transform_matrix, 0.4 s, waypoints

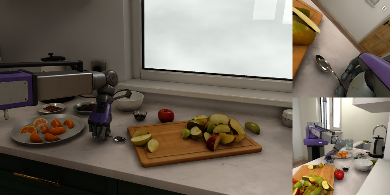R 583 246 -2, 1 2 -100, -45 -89 -2, 1, tips 17 33 104, 18 62 105, 6 36 87, -9 31 78, -18 32 70. Camera 446 -675 470, 29 90 -32, 95 -31 0
matrix: 0.891 -0.453 0.007 0.583 -0.453 -0.891 0.021 0.246 -0.003 -0.022 -1.000 -0.002; gripper: 0.001; thumb: 0.017 0.033 0.104; index: 0.018 0.062 0.105; middle: 0.006 0.036 0.087; ring: -0.009 0.031 0.078; little: -0.018 0.032 0.070

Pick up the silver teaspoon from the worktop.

matrix: 0.891 -0.454 0.007 0.582 -0.454 -0.891 0.021 0.246 -0.003 -0.022 -1.000 -0.006; index: 0.018 0.062 0.104; middle: 0.006 0.037 0.086; little: -0.017 0.032 0.070
